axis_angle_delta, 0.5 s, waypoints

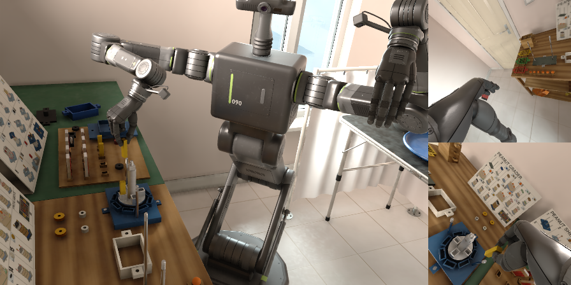R 419 -273 203, 0 0 -100, 90 -45 0, 1, tips 15 35 124, 17 57 126, 7 45 63, -10 43 56, -22 42 51. L 420 396 477, 0 0 -100, -100 0 0, 96, tips 15 12 123, 21 -106 124, 4 -106 125, -13 -107 122, -28 -104 102. Base. Camera 1345 381 816, -82 -32 -47, -40 91 8

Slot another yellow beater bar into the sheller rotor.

right position: 2.2 3.4 -7.4; rotation: -0.01 -0.01 -1.00 14.8; gripper: 0.0; thumb: 0.2 1.3 -0.4; index: 0.2 -1.4 -0.5; middle: 0.0 0.0 0.0; ring: 0.0 0.0 0.0; little: 0.0 0.0 0.0
left position: 0.1 0.0 0.1; rotation: -0.97 0.23 -0.11 0.3
base: 0.0 0.0 0.0
